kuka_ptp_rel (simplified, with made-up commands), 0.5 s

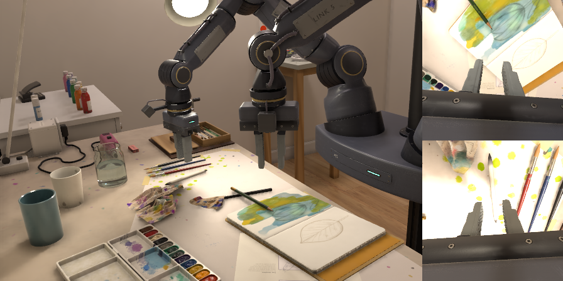R joints 7 43 5 83 -28 56 2, 543 -254 69, 0 1 -100, 20 -98 -1, 28. L joints -29 36 -12 93 -14 59 79, 474 83 149, 0 1 -100, -79 61 1, 28. Torso joints 446. Base. Camera 889 777 482, -36 -87 -33, -91 41 -8

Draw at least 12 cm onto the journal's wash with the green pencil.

R: PTP_REL {A1 0.14, A2 0.16, A3 -0.06, A4 -0.09, A5 -0.01, A6 -0.14, A7 -0.15}
L: PTP_REL {A1 -8.61, A2 5.87, A3 -6.63, A4 -0.57, A5 6.74, A6 -3.97, A7 31.58}
